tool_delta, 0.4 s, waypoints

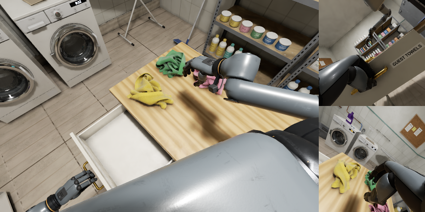R 133 479 407, -13 98 17, -59 -22 78, 40, tips 17 19 124, 26 75 125, 6 75 125, -15 75 121. L -304 765 49, 54 68 49, -49 73 -47, 1, tips 16 -39 123, 24 -56 124, 6 -56 124, -14 -58 121. Base. Head -22 60. Camera 1483, 0 87 50, 100 0 0

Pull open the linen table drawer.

R501499499499500500499t500500500i500500500m500500500r500500500 L501509486500500500499t505472487i499514494m500508496r500505498 B500500500 E504499
